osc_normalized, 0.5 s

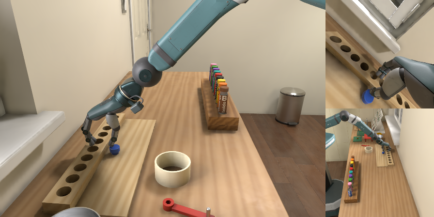R 704 323 48, 9 4 -99, 90 43 10, 37, tips 15 21 124, 24 73 125, 6 73 125. Base. Camera 257 750 394, 46 -80 -39, -87 -50 -1

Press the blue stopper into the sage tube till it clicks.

[-0.069, -0.040, -0.007, 0.000, 0.000, 0.000, 0.23, 0.000, 0.000, 0.000, 0.000, 0.000, 0.000, 0.000, 0.000, 0.000, 0.000, 0.000, 0.000]
